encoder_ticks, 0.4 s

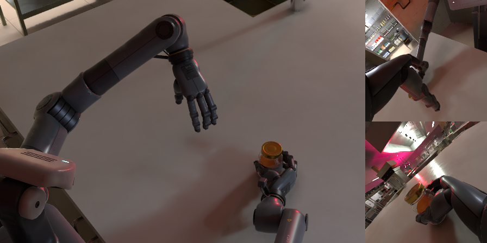R joints 59 11 -58 32 -130 -11 -86, 760 125 53, 35 92 -17, 93 -36 -1, 64, tips 17 7 124, 27 87 125, 6 88 125, -16 88 121. L joints 61 61 -25 83 113 -105 -59, 574 255 273, 0 0 -100, 19 98 0, 96, tips 17 13 122, 29 -106 123, 6 -107 125, -18 -107 121. Torso joints 725. Camera -39 -511 1153, 45 58 -68, 76 -65 -5
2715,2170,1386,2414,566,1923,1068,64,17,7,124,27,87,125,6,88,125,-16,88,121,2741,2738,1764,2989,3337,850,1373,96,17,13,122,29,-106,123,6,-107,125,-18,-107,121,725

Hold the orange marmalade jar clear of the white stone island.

2687,2190,1436,2478,587,1959,996,47,19,41,119,26,68,124,6,78,123,-16,83,121,2752,2722,1755,2976,3333,841,1356,96,17,13,122,29,-106,123,6,-107,125,-18,-107,121,725
